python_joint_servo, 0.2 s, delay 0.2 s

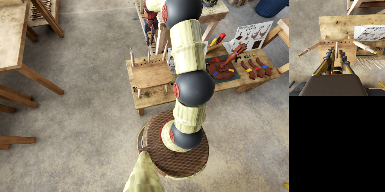R joints 2 32 23 70 0 55 -3, 726 -24 500, 0 0 -100, 1 -100 0, 16. Torso joints 330. Base. Camera 35 179 1235, 35 -8 -93, -23 -97 0
arm.servo_j([0.036, 0.558, 0.405, 1.217, 0.002, 0.953, -0.047])
arm.gripper.move(0.016)
torso.move(0.330)
base.move(0.000, 0.000, 0.000)

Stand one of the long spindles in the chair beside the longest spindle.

arm.servo_j([0.036, 0.534, 0.391, 1.222, 0.002, 0.986, -0.046])
